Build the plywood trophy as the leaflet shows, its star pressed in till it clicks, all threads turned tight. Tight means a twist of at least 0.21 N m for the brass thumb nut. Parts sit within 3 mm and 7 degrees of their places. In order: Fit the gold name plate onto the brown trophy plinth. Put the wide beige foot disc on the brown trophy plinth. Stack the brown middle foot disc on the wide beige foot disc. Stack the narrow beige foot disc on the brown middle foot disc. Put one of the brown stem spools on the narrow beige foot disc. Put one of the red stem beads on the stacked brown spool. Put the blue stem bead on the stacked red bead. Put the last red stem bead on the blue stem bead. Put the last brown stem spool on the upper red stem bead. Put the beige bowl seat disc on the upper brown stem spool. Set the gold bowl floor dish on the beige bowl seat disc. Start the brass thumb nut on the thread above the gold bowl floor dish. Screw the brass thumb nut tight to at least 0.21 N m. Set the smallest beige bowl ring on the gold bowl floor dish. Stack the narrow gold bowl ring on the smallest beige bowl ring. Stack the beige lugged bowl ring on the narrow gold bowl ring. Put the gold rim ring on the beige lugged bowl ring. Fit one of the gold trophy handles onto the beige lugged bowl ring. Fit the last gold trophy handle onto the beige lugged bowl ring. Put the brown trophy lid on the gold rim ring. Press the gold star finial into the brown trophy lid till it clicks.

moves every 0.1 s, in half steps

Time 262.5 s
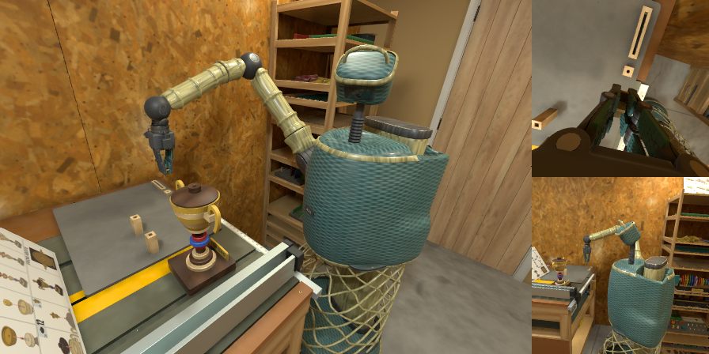C525 R401600473499600501571500570011e480502555

R545436424e522466456
R547442418e521468453
R549446417500502500500e519470451
R549450417e518472449
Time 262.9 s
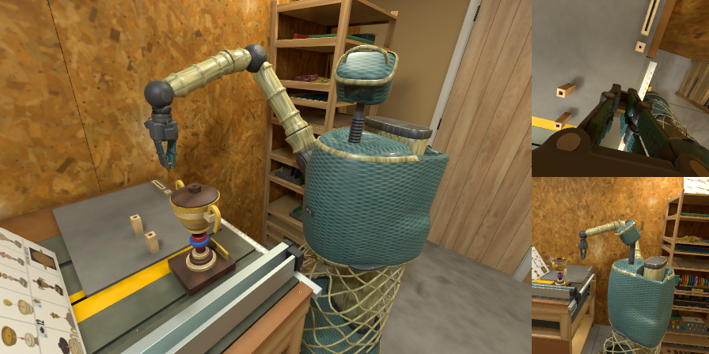C525 R412585454499600501571500570011e484495545

R552454415e518474447
R552458415e518476445
R552460413498502498500e519478443
R552460411e517478440
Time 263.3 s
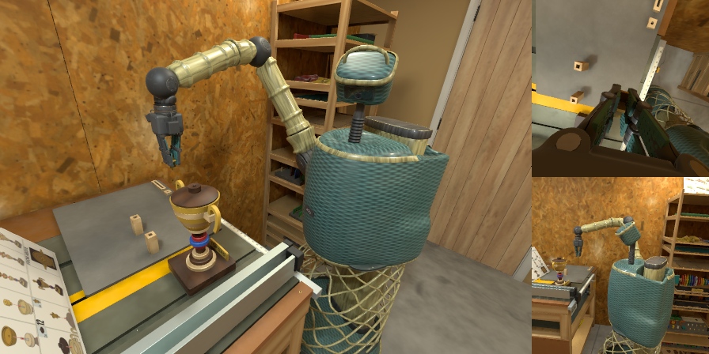C525 R423575435499600501572500569011e489489532

R552462411e517480440
R552464411e519482441
R552466411e520484439
R552464411498502500500e520486437
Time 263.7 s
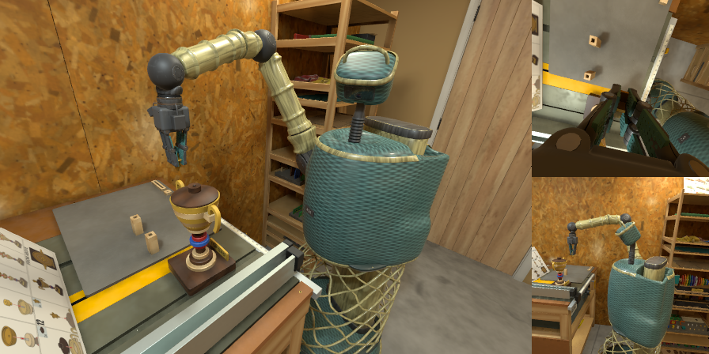C525 R435567415500600501572500569011e493485518

R552466411e522488437
R554466412e523492435
R554468412e521494433
R552470411e521494433
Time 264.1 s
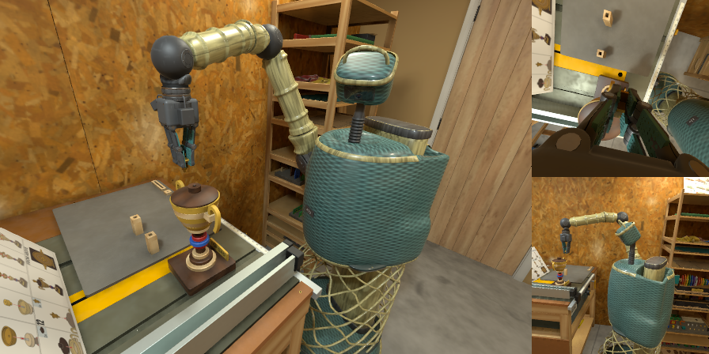C525 R447559396500600500573500568011e498483503

R549476417e519498434
R545482426500502500500e517500442
R532494448
R519504469
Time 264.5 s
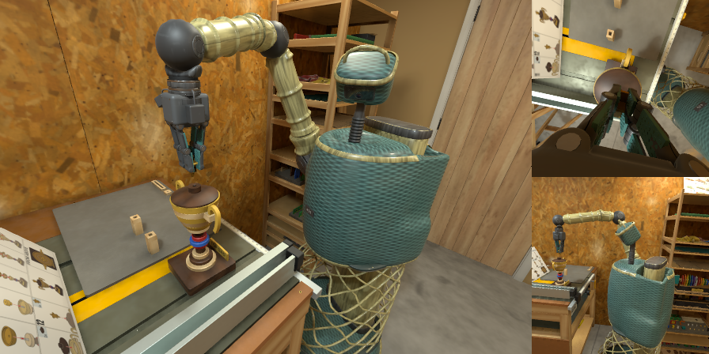C525 R456555380499600501574500568011e502483490

R507506487
hold
hold
hold
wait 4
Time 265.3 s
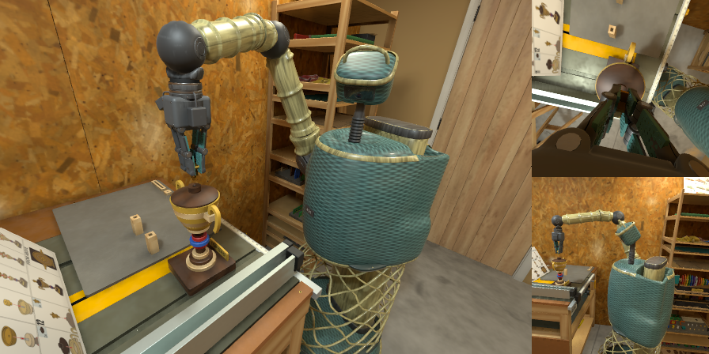C525 R457556378500600500574500568011e502483489

R500506500498498500500
R500514500
R500516500
R500514498
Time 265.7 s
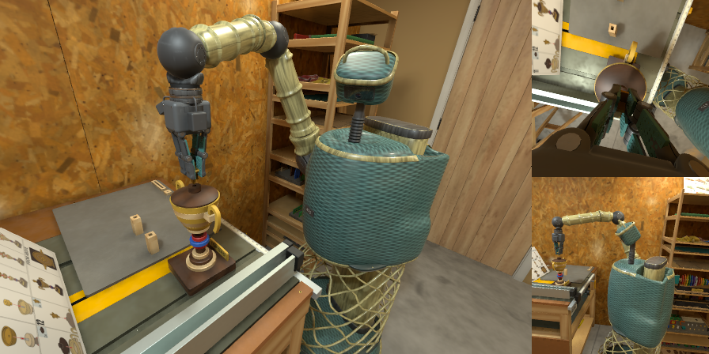C525 R457559378500600500573500568011e501483489

R500514498
R500514500
R500514500
R502512500
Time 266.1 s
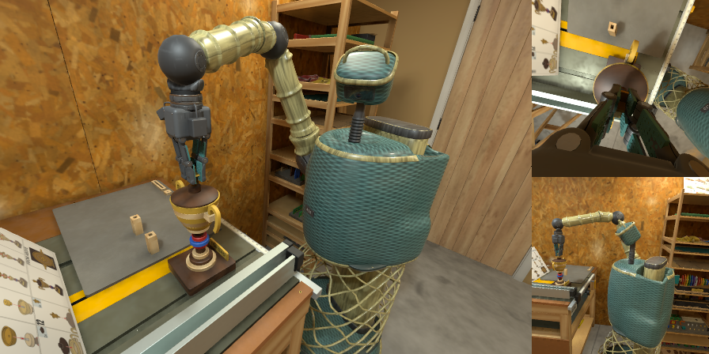C525 R457562378500600500573500568011e501483489

R502512500
R500516500
R500516500500500498500
hold
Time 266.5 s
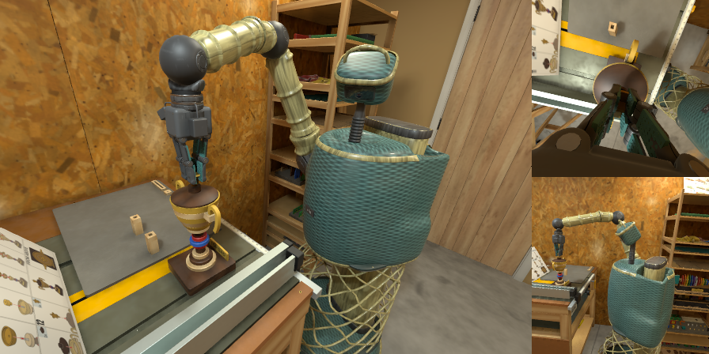C525 R457562379500600499573501568011e501483489

R500510498e490506500
R500506498
R500500500
R500494500
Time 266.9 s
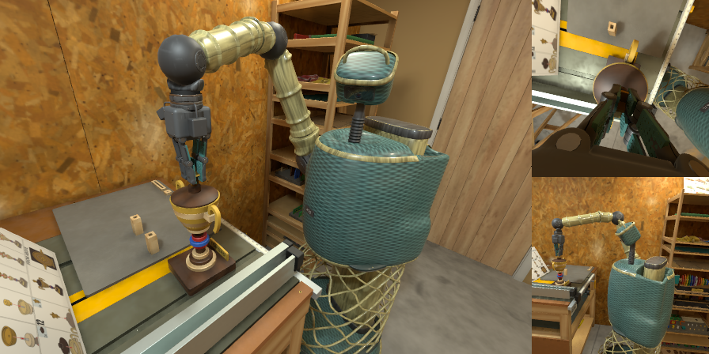C525 R457561378500600500573500568011e501484489

hold
hold
hold
R500502500
R500506500
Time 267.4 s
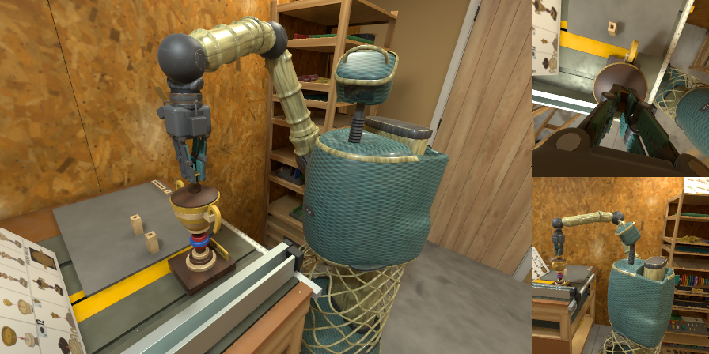C525 R457561378500600500573500568011e501484489

R500510500
R500510498
R500514498
R500518498
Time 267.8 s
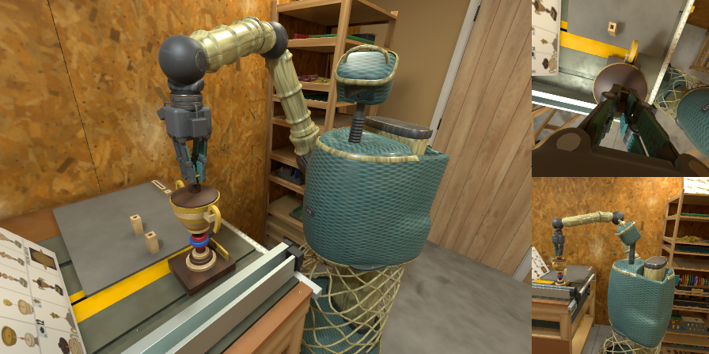C525 R457562378500600500573500568011e501483489

R500522500
R500524500
R500524500
R500522500
R500516500
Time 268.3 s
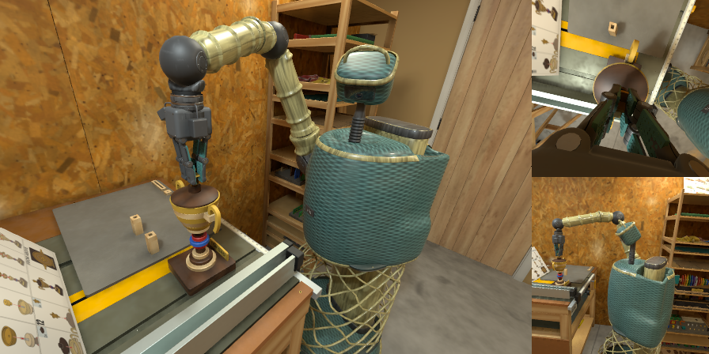C525 R457562378499600499573501568011e501483489

R500508500
R500500500
R500492500
hold
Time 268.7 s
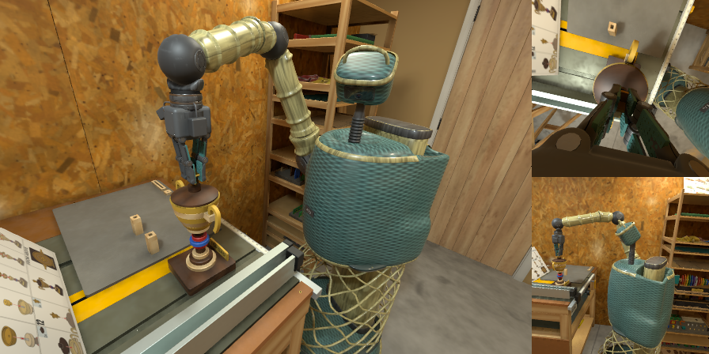C525 R457561378500600500573500568011e501483489

hold
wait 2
R502502498
R502504498
R500506498
